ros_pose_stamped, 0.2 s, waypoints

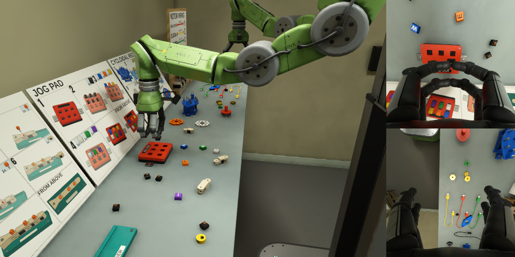R 376 -513 206, 0 0 -100, 99 12 0, 126, tips 18 -74 147, 18 74 147, -18 74 147, -18 -74 147. L 593 90 80, 0 0 -100, -2 100 0, 0, tips 18 9 131, 18 -8 131, -18 -6 130, -18 6 130. Base. Camera 313 840 445, 18 -90 -40, -98 -20 -1
right_pose: {position: {x: 0.3761, y: -0.5134, z: 0.2056}, orientation: {x: -0.664, y: -0.748, z: 0.000, w: 0.001}}
right_gripper: {position: 0.1261}
right_thumb: {thumb_x: 0.0184, thumb_y: -0.0738, thumb_z: 0.1467}
right_index: {index_x: 0.0184, index_y: 0.0737, index_z: 0.1467}
right_middle: {middle_x: -0.0184, middle_y: 0.0737, middle_z: 0.1467}
right_ring: {ring_x: -0.0184, ring_y: -0.0737, ring_z: 0.1467}
left_pose: {position: {x: 0.5930, y: 0.0898, z: 0.0800}, orientation: {x: 0.012, y: -1.000, z: 0.000, w: 0.001}}
left_gripper: {position: 0.0003}
left_thumb: {thumb_x: 0.0184, thumb_y: 0.0086, thumb_z: 0.1308}
left_index: {index_x: 0.0184, index_y: -0.0076, index_z: 0.1311}
left_middle: {middle_x: -0.0184, middle_y: -0.0056, middle_z: 0.1298}
left_ring: {ring_x: -0.0184, ring_y: 0.0059, ring_z: 0.1299}
base: {forward: 0.0000, left: 0.0000, turn_left: 0.000}

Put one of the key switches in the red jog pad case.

right_pose: {position: {x: 0.3765, y: -0.5125, z: 0.2058}, orientation: {x: -0.663, y: -0.749, z: -0.001, w: 0.001}}
right_middle: {middle_x: -0.0184, middle_y: 0.0736, middle_z: 0.1467}
left_pose: {position: {x: 0.5912, y: 0.0928, z: 0.0642}, orientation: {x: 0.012, y: -1.000, z: 0.000, w: 0.001}}
left_gripper: {position: 0.0001}
left_thumb: {thumb_x: 0.0184, thumb_y: 0.0001, thumb_z: 0.1254}
left_index: {index_x: 0.0184, index_y: 0.0053, index_z: 0.1223}
left_middle: {middle_x: -0.0184, middle_y: 0.0047, middle_z: 0.1229}
left_ring: {ring_x: -0.0184, ring_y: -0.0044, ring_z: 0.1229}
base: {forward: -0.0003, left: -0.0005, turn_left: 0.000}
